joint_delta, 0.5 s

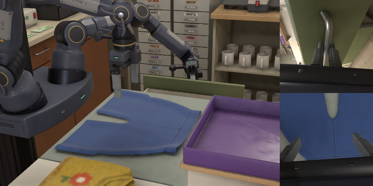R joints -11 26 2 88 -21 71 21, 484 -171 300, 0 0 -100, 0 100 0, 110. L joints 55 69 21 56 30 78 -46, 538 378 77, 34 -88 -32, 0 34 -94, 10. Torso joints 467. Base. Camera 969 -1169 760, -37 84 -40, 92 39 -4

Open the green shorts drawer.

L506509497467497522504490 B500500500
